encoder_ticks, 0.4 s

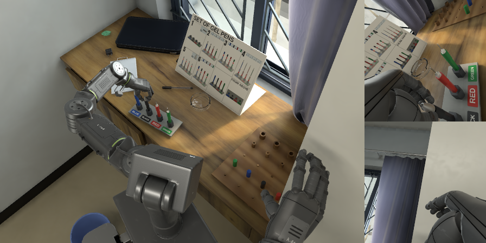R joints 54 143 14 123 -6 22 -153, 235 -120 1640, 53 74 -42, 65 -3 76, 81, tips 13 -10 103, 18 89 104, 3 90 105, -11 90 102, -24 88 86. L joints 99 113 -117 70 131 -60 -80, 247 668 1005, -1 0 -100, -93 36 1, 11, tips 14 -27 105, 20 -51 106, 5 -50 106, -8 -34 52, -17 -34 47. Torso joints 841. Base. Camera 5 -276 2165, 22 53 -82, 87 -49 -8
2667,3676,2208,3446,1981,2295,303,81,13,-10,103,18,89,104,3,90,105,-11,90,102,-24,88,86,3178,3333,722,2844,3534,1367,1143,11,14,-27,105,20,-51,106,5,-50,106,-8,-34,52,-17,-34,47,841,0,0,2048

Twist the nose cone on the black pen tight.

2665,3677,2210,3446,1981,2294,303,81,13,-10,103,18,89,104,3,90,105,-11,90,102,-24,88,86,2825,3400,864,3116,3280,1821,1904,20,13,-23,105,20,-56,106,5,-56,106,-8,-34,54,-18,-33,49,841,0,0,2048
